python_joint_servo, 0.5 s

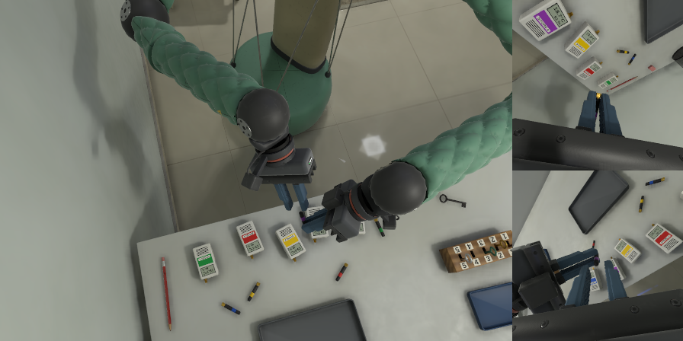R joints 61 -15 -64 82 47 -76 -123, 666 515 234, 20 60 -78, 47 -75 -46, 22. L joints -10 74 12 114 86 -61 -61, 672 562 190, 51 -36 -79, 86 28 43, 7. Torso joints 648. Camera 845 559 923, -25 -21 -95, -65 76 0
right.servo_j([1.063, -0.261, -1.125, 1.438, 0.819, -1.330, -2.153])
right.gripper.move(0.022)
left.servo_j([-0.177, 1.293, 0.216, 1.992, 1.509, -1.062, -1.061])
left.gripper.move(0.007)
torso.move(0.648)

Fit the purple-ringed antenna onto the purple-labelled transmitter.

right.servo_j([1.053, -0.283, -1.142, 1.382, 0.808, -1.289, -2.171])
left.servo_j([-0.181, 1.291, 0.218, 1.993, 1.508, -1.062, -1.062])
left.gripper.move(0.000)
